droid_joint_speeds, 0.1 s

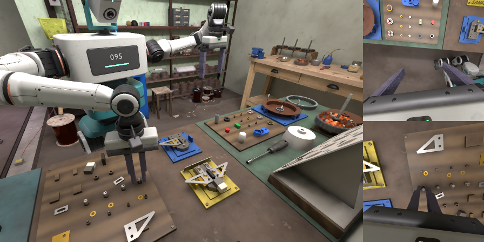R joints 99 30 -106 92 -82 79 -91, 491 -135 25, 0 0 -100, -48 -88 0, 20. L joints 146 82 -113 116 -69 115 -143, 316 401 219, 0 0 -100, 0 -100 0, 128. Torso joints 334. Base. Camera 832 -282 444, -62 59 -52, 68 74 2

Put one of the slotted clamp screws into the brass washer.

[0.00, 0.00, 0.00, 0.00, 0.00, 0.00, 0.00, 0.84, 0.00, 0.00, 0.00, 0.00, 0.00, 0.00, 0.00, 0.00, 0.000, 0.000, 0.000, 0.00]
